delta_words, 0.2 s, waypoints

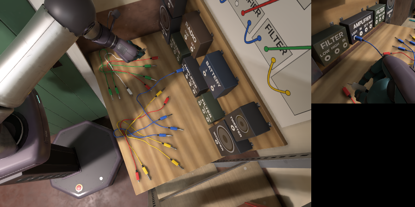R -37 779 500, 49 77 42, 65 0 -76, 2, tips 16 35 124, 16 59 125, 7 45 62, -10 43 56, -22 42 51. Base. Camera 892, 4 95 30, 100 -4 0

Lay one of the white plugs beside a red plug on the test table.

R right 1 down 5 away 19 ccw 13 close 2t501508498i502491497m500500500r500500500l501499501
